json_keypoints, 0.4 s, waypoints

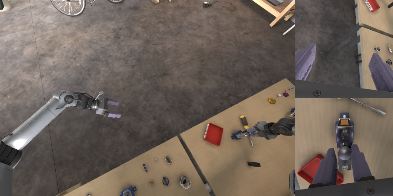R 301 -700 152, 0 0 -100, -83 -55 -1, 27. L 462 171 260, -4 -80 -59, -89 -24 38, 94. Base. Camera 219 -2 971, 40 -2 -92, -4 -100 0
{"right": {"points": [300.2, -700.1, 272.1, 320.6, -686.5, 152.2, 281.0, -712.7, 151.9]}, "left": {"points": [466.3, 267.1, 331.8, 411.1, 157.0, 282.0, 513.0, 184.4, 238.9]}, "base": [0.0, 0.0, 0.000]}

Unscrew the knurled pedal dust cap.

{"right": {"points": [300.9, -699.8, 274.1, 324.3, -702.6, 154.0, 277.2, -696.6, 154.1]}, "left": {"points": [466.4, 267.1, 330.9, 411.2, 156.9, 281.2, 513.1, 184.3, 238.0]}, "base": [-0.1, -0.1, 0.001]}
